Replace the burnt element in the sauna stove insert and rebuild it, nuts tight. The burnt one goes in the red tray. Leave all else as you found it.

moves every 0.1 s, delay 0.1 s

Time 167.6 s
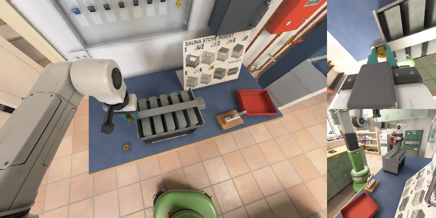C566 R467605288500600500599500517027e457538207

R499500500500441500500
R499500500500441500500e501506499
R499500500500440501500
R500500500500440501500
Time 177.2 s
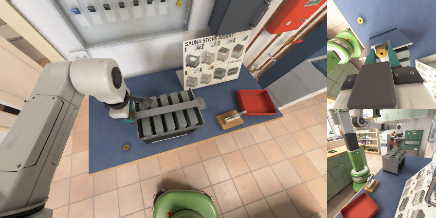C566 R467605288501600500505500600037e458544207

R501500499500559500500e498490500
R500499500500560500500
R500499500500560500500
R500500500499559501500e499492503
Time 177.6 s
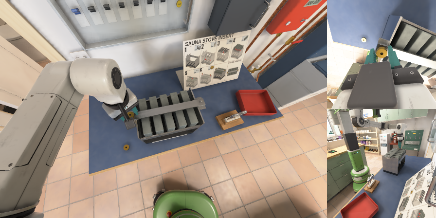C566 R467605288500600500581500559037e457540207

R500500500499559501500
R500499500500559500500e499492502
R500500499500559499500
R500500499499559500500e499493501
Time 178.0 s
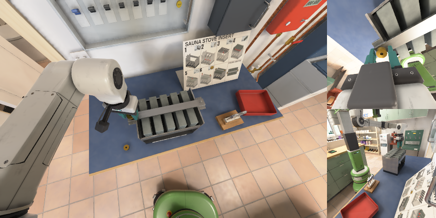C566 R467605288500600500597500475037e457537207

R500500500499559500500
R500499501500559500500e499492501
R500499500500559499500
R501499500500559500500
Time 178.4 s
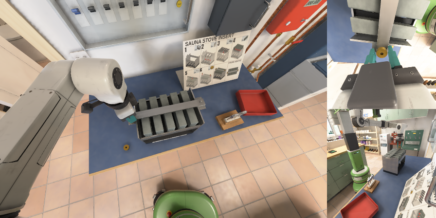C566 R467605288500600500543500410037e456534208

R500500500500559500500e500495501
R500500500500559500500
R500500500500559500500e499493499
R500500500500558500500
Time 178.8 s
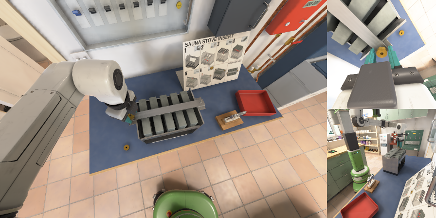C566 R467606289500600500457500410037e456533208

R500499500500550500500
R500499500500539500484
R500500499500526500500
R500499499500516499500e500496501
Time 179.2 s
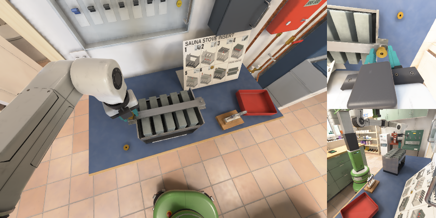C566 R467605288500600501410500456037e456531208

hold
R500499500500502500500
hold
R500499500500500500492
